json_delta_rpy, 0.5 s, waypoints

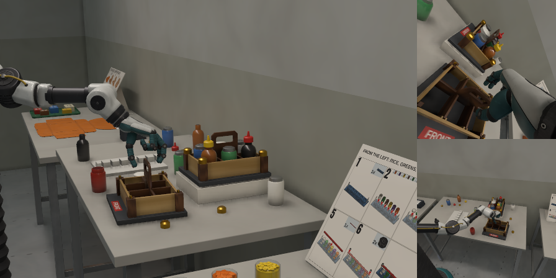R 414 -784 995, 0 -26 -97, 96 -27 7, 60, tips 14 9 124, 24 84 125, 6 84 125, -10 40 66, -21 39 60. Base. Camera -310 -2244 1431, 53 82 -23, 84 -55 -2

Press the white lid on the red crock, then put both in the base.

{"arm": {"position": {"x": 22.6, "y": 59.4, "z": 19.9}, "rotation": {"roll": 5.0, "pitch": -0.8, "yaw": 0.5}, "thumb": {"thumb_x": 0.1, "thumb_y": -0.4, "thumb_z": -0.1}, "index": {"index_x": -0.2, "index_y": 0.3, "index_z": -0.1}, "middle": {"middle_x": -0.1, "middle_y": 0.0, "middle_z": -0.1}, "ring": {"ring_x": 0.0, "ring_y": -0.3, "ring_z": -0.4}, "little": {"little_x": 0.2, "little_y": 0.1, "little_z": 0.0}}, "base": {"forward": 0.0, "left": 0.1, "turn_left": 0.0}}
